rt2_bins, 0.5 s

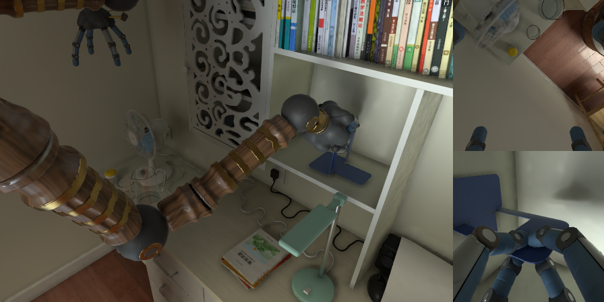R 886 -312 480, 85 -1 -53, 37 -71 60, 3, tips 0 -12 177, 11 -1 177, 0 11 177, -11 0 177. L 634 592 574, 0 0 -100, 0 -100 0, 195, tips 0 110 179, 110 0 179, 0 -110 179, -110 0 179. Camera 99 -636 931, 59 60 -54, 71 -71 0

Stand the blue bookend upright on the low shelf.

0 129 128 124 127 128 128 255 128 128 128 128 128 128 128 128 128 128 128 128 128 128 128 128 128 128 0 128 128 128 128 128 128 128 128 128 128 128 128
